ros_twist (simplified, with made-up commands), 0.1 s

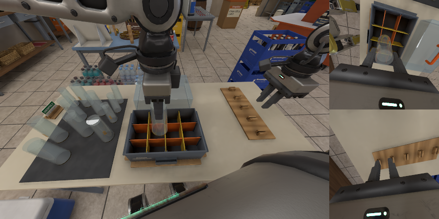R 257 -452 172, 1 0 -100, 96 -28 1, 22. L 303 -73 233, 0 1 -100, 96 -29 0, 46. Base. Head -19 50. Camera 113 -25 460, 60 -20 -77, -32 -95 0

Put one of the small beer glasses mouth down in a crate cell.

right_twist: {linear: {x: 0.000, y: 0.000, z: 0.000}, angular: {x: 0.00, y: 0.00, z: 0.00}}
right_gripper: {position: 0.022}
left_twist: {linear: {x: -0.007, y: -0.144, z: -0.007}, angular: {x: 0.00, y: 0.00, z: 0.00}}
left_gripper: {position: 0.035}
cmd_vel: {linear: {x: 0.000, y: 0.000}, angular: {z: 0.00}}
head: {pan: 0.00, tilt: 0.00}
